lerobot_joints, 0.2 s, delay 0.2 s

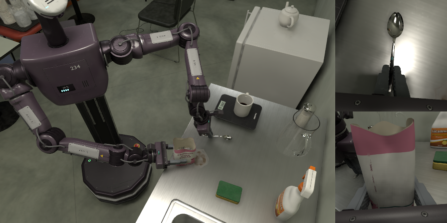R joints 39 -9 -71 59 -12 7 -148, 462 363 56, 21 97 -12, 98 -21 0, 61. L joints 63 93 -82 108 -65 -26 -17, 387 534 15, 18 33 -93, 87 -49 0, 7. Torso joints 785. Camera 939 172 1009, -60 17 -78, 32 95 -4
{"right_j1.pos": 38.9, "right_j2.pos": -9.4, "right_j3.pos": -71.4, "right_j4.pos": 59.3, "right_j5.pos": -12.2, "right_j6.pos": 7.5, "right_j7.pos": -148.5, "right_grip.pos": 55, "left_j1.pos": 62.8, "left_j2.pos": 93.0, "left_j3.pos": -81.8, "left_j4.pos": 108.0, "left_j5.pos": -65.3, "left_j6.pos": -25.8, "left_j7.pos": -16.6, "left_grip.pos": 7, "t1.pos": 784.7}

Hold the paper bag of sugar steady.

{"right_j1.pos": 38.9, "right_j2.pos": -9.4, "right_j3.pos": -71.5, "right_j4.pos": 59.4, "right_j5.pos": -12.2, "right_j6.pos": 7.3, "right_j7.pos": -148.5, "right_grip.pos": 49, "left_j1.pos": 63.8, "left_j2.pos": 93.8, "left_j3.pos": -80.3, "left_j4.pos": 109.0, "left_j5.pos": -67.8, "left_j6.pos": -25.1, "left_j7.pos": -16.0, "left_grip.pos": 0, "t1.pos": 784.5}
